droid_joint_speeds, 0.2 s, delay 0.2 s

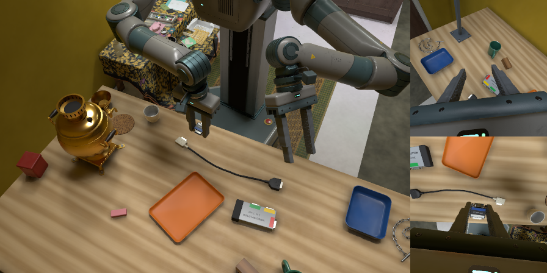R joints 89 -15 -81 66 -95 98 78, 576 224 167, 0 0 -100, 4 -100 0, 39. L joints 64 71 -46 129 48 -114 -75, 555 534 265, 45 52 -73, 87 -43 23, 66. Torso joints 652. Camera 1051 617 988, -46 -36 -81, -57 82 -4

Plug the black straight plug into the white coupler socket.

[0.03, 0.07, 0.04, -0.21, -0.01, -0.02, 0.31, 0.77, 0.59, -0.24, -1.11, -0.21, 0.32, 0.01, 0.96, 0.48, 0.007]
